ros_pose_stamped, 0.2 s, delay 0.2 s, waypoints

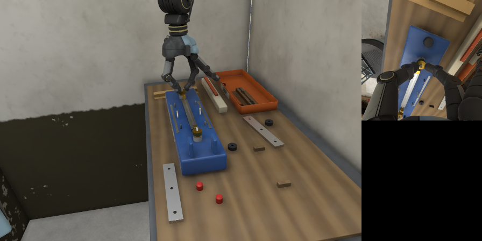R 756 117 114, 0 0 -100, 95 -32 0, 12, tips 0 -19 176, 30 124 157, 0 17 178, -30 122 159. Camera 197 -489 455, 57 65 -50, 72 -69 -7
pose: {position: {x: 0.7559, y: 0.1170, z: 0.1136}, orientation: {x: 0.811, y: 0.585, z: -0.001, w: 0.001}}
gripper: {position: 0.0120}
thumb: {thumb_x: 0.0000, thumb_y: -0.0186, thumb_z: 0.1758}
index: {index_x: 0.0303, index_y: 0.1242, index_z: 0.1571}
middle: {middle_x: 0.0000, middle_y: 0.0167, middle_z: 0.1782}
ring: {ring_x: -0.0303, ring_y: 0.1224, ring_z: 0.1591}

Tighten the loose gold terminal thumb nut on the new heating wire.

pose: {position: {x: 0.7561, y: 0.1175, z: 0.1094}, orientation: {x: 0.977, y: 0.211, z: 0.002, w: 0.005}}
gripper: {position: 0.0117}
thumb: {thumb_x: 0.0000, thumb_y: -0.0192, thumb_z: 0.1761}
index: {index_x: 0.0303, index_y: 0.1244, index_z: 0.1569}
middle: {middle_x: 0.0000, middle_y: 0.0160, middle_z: 0.1778}
ring: {ring_x: -0.0303, ring_y: 0.1249, ring_z: 0.1567}
